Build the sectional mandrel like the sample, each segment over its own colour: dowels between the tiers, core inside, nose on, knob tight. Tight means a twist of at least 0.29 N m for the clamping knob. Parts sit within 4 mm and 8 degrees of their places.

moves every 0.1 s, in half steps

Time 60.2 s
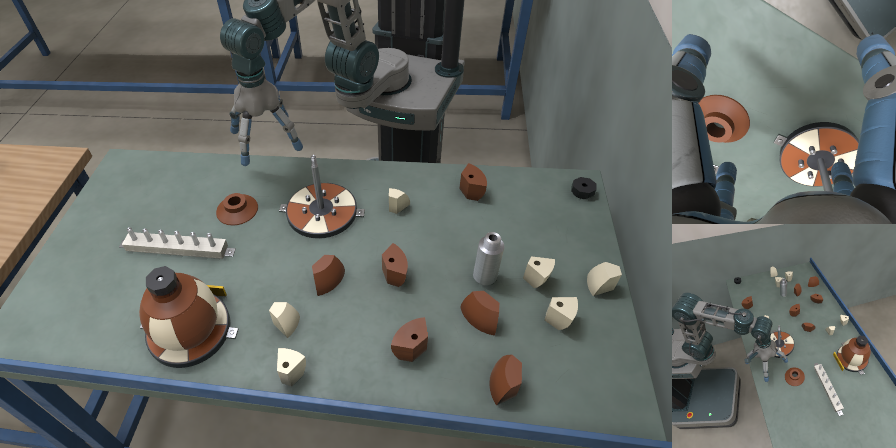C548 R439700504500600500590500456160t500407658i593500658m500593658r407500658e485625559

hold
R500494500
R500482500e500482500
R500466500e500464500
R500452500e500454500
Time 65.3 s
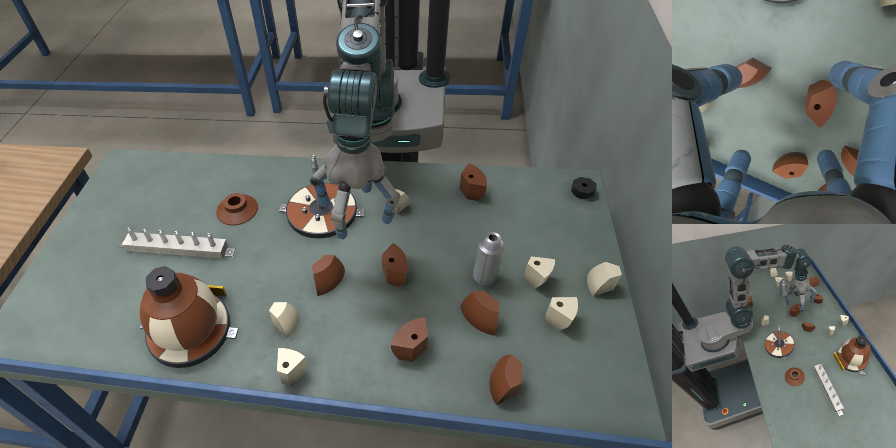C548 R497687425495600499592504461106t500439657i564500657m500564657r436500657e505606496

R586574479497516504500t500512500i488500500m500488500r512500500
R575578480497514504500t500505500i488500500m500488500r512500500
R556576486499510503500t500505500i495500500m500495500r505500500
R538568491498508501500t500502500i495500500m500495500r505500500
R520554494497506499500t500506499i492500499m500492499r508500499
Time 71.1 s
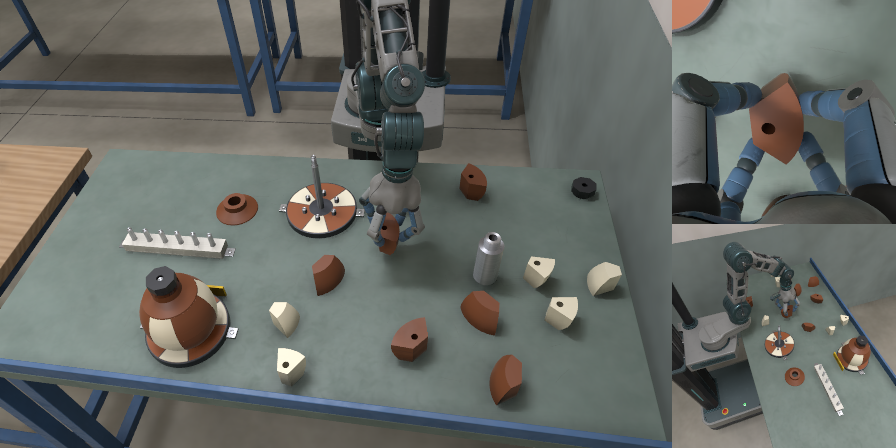C548 R511712436491600499577506436052t500459657i530500656m500530657r460500657e514607494

R441450550500554500500e489490565
R433462557500560500500
R430474560502562499500
R429490563503560501500
R431504562503556501500
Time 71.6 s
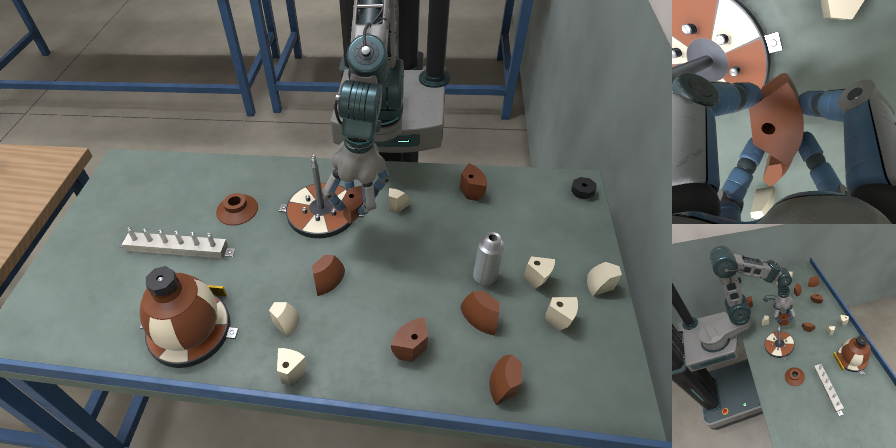C548 R493705452492600503532506406052t500459657i530500656m500530657r460500657e511605510

R440518553501546502500
R450524543500534500500
R468526529500520500500
R483524516
R492514507
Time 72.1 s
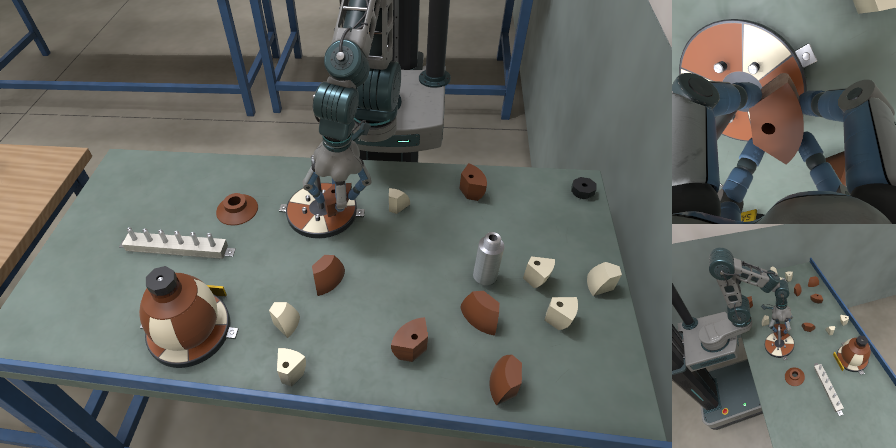C548 R484712460494600505511506401052t500459657i530500656m500530657r460500657e508605513

hold
hold
Ri481500492
R500500500
R498504501503500501500
R495506503
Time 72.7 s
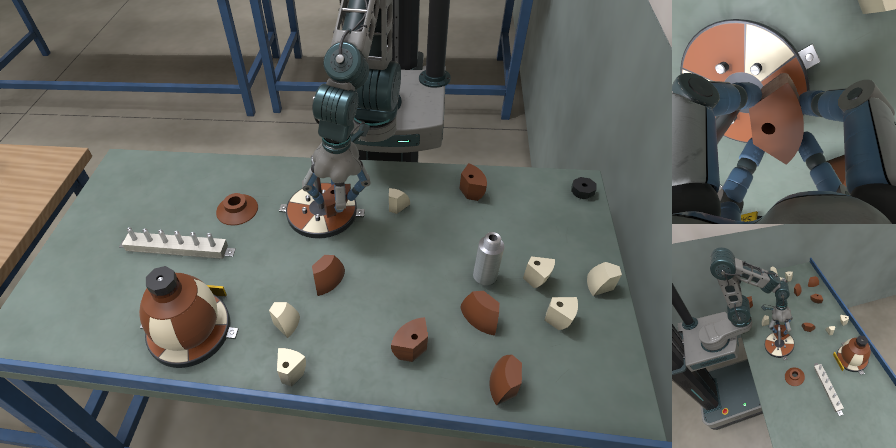C548 R483712461493600506511507401052t500459657i530500656m500530657r460500657e508605512

R495508503
R496508505502500499500
R497510504
R497510499
R500510500
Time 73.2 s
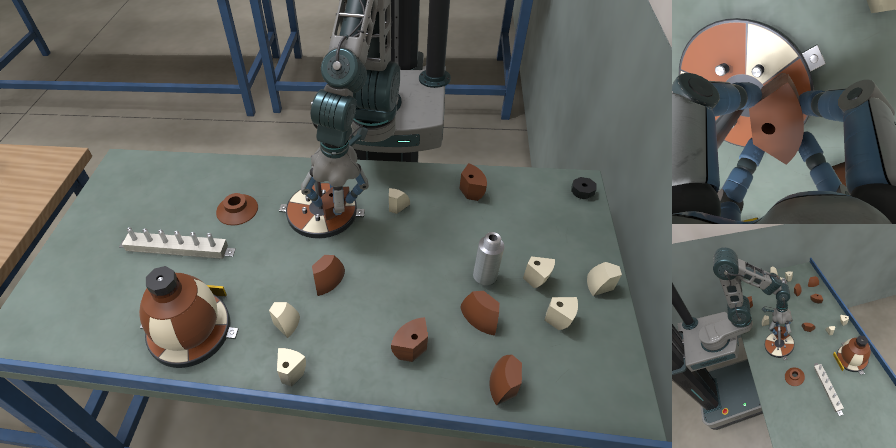C548 R482715461493600507511507401052t500459657i530500656m500530657r460500657e507605510

R501510502
R500510500
R502510499
R502510499
R500510500
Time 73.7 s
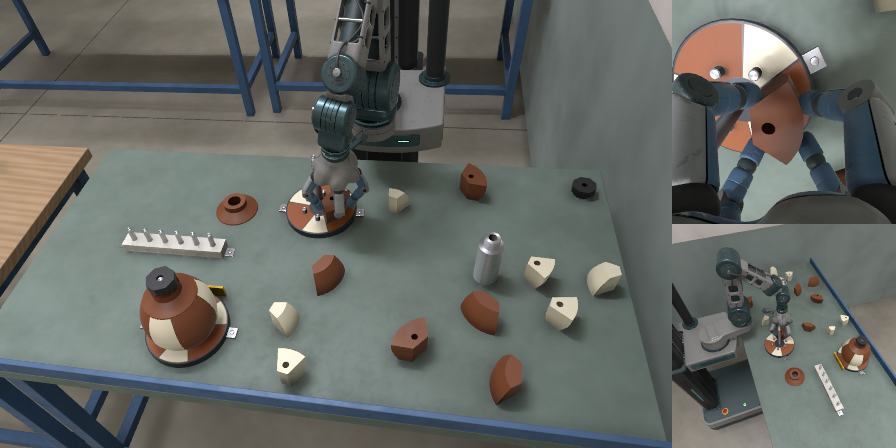C548 R482718461493600507511507401052t500459657i530500656m500530656r460500657e506605507

R500506500m499481492r524500491
R500498500
hold
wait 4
R500502500t500508498i489500496m500489496r514500496
Rt500501500i499500500m500499500r501500500
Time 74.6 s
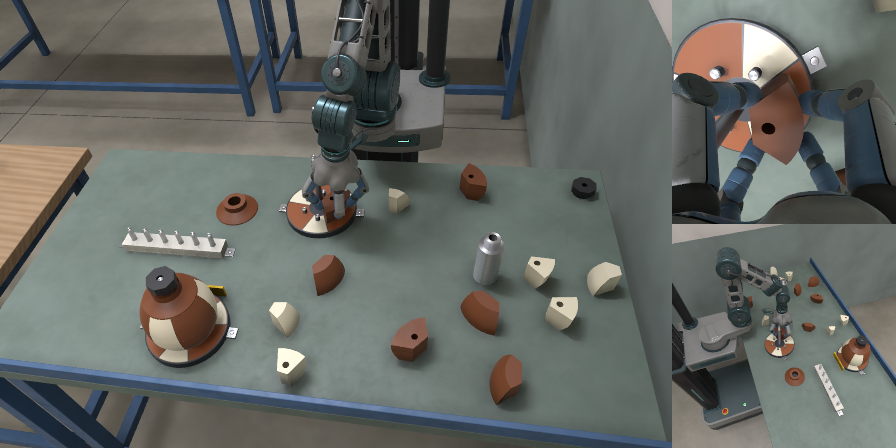C548 R482718461493600507512507401053t500458657i531500657m500530657r460500657e506605507

Rt500498500i502500500m500502500r498500500
R500500500t500496500i504500500m500504500r496500500
Rt500495500i511500500m500511500r495500500
R500496500t500495500i513500500m500514500r495500500
R500484500t500499500i510500500m500510500r499500500
R503472496t500502500
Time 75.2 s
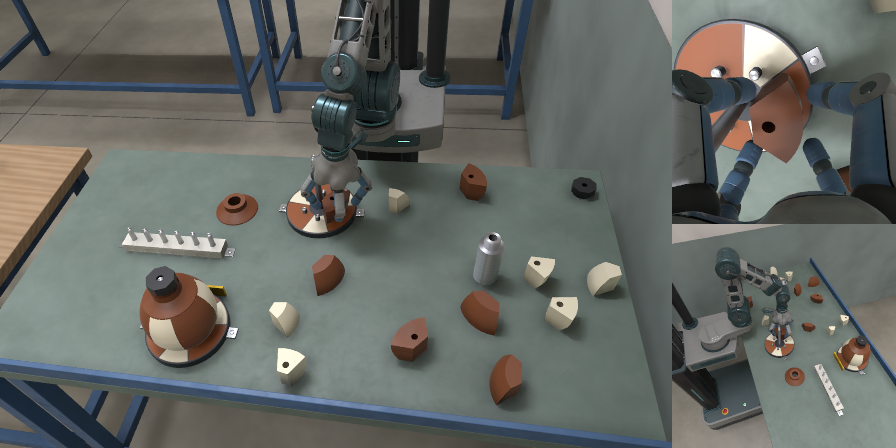C548 R483717461493600507511507401072t500453657i543500657m500543657r454500657e506605508

R517468477
R533470452
R544470426500502500500
R549470410499504498500t500496500i504500500m500504500r496500500
R548472399497506495500
